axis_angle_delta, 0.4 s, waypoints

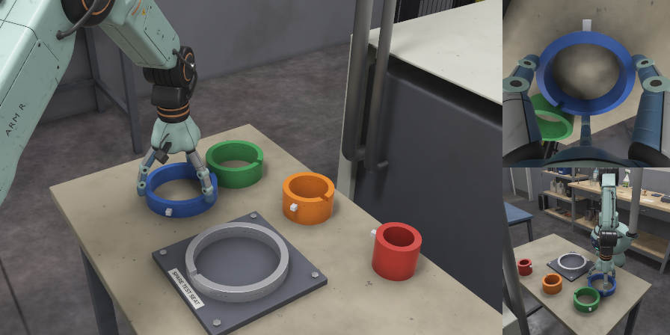R 319 453 887, 1 0 -100, -56 83 0, 140, tips 0 -79 147, 67 38 147, -68 38 147. Camera 202 -489 1539, 23 80 -55, 96 -27 0

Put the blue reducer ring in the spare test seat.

position: 1.1 -4.6 5.2; rotation: 0.01 0.03 -1.00 8.3; gripper: 12.5; thumb: 0.0 3.6 0.5; index: -5.3 -2.9 -0.1; middle: 5.3 -2.9 -0.1
